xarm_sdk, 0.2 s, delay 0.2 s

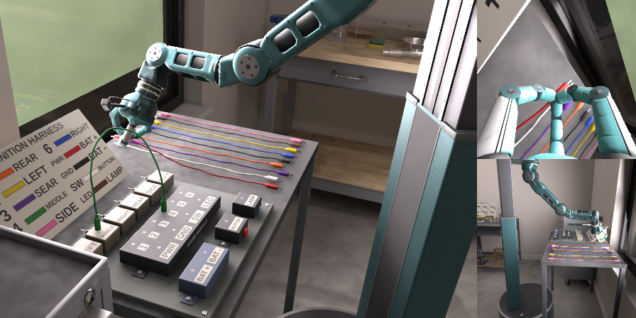R 604 -280 847, 44 -28 -86, -10 -96 26, 2, tips 0 -10 136, 5 3 133, -9 5 136. Base. Camera 434 888 1397, -11 -88 -46, -99 9 6
arm.set_servo_cartesian([604.4, -280.4, 847.3, 163.0, -26.4, 2.1])
arm.set_gripper_position(9)
arm.move_thumb(0.0, -10.2, 136.3)
arm.move_index(5.4, 3.1, 133.0)
arm.move_middle(-9.3, 5.4, 136.2)
base.move(0.0, 0.0, 0.0)

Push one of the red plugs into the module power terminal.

arm.set_servo_cartesian([604.4, -280.5, 856.4, 163.0, -26.4, 2.1])
arm.set_gripper_position(0)
arm.move_thumb(0.0, -5.1, 132.4)
arm.move_index(2.3, 1.3, 130.8)
arm.move_middle(-2.3, 1.7, 130.8)
base.move(0.1, 0.0, 0.0)
